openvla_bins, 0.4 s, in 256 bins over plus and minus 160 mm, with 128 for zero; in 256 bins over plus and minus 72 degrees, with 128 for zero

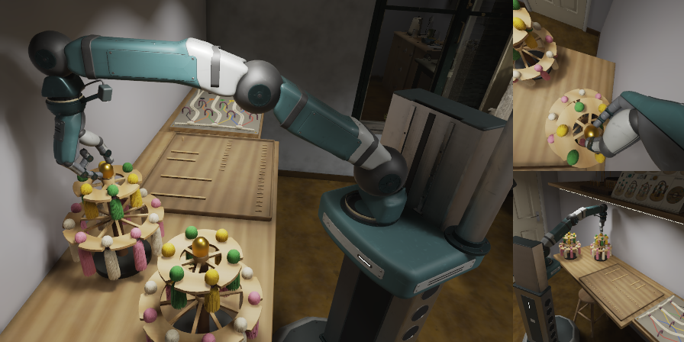R -328 -9 722, 32 45 83, -51 82 -25, 11, tips 14 28 124, 16 65 126, 7 44 68. Base. Camera 658, 6 -86 -51

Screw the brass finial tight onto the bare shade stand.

127 126 131 123 203 173 0 128 128 128 128 128 128 128 128 128 128 128 128
